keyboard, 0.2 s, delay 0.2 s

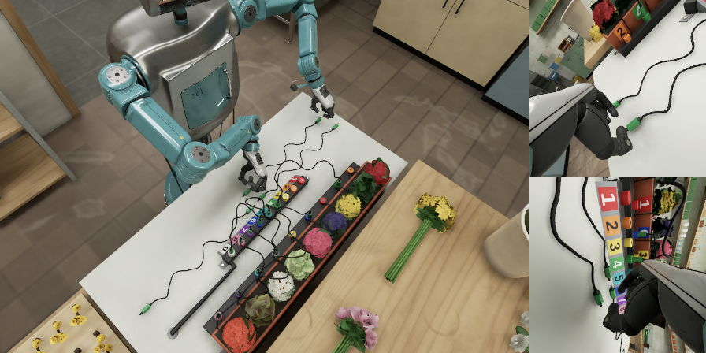R -5 1055 554, -43 74 -51, 76 0 -65, 11, tips 18 28 107, 17 66 107, 6 43 74. L 288 1060 909, 3 100 4, -78 0 62, 11, tips 17 -28 107, 17 -66 107, 6 -44 74. Base. Camera 1945, 5 87 50, 100 -5 0

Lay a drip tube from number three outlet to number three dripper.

R> a2 f11 L> a3 f9 s5 e1
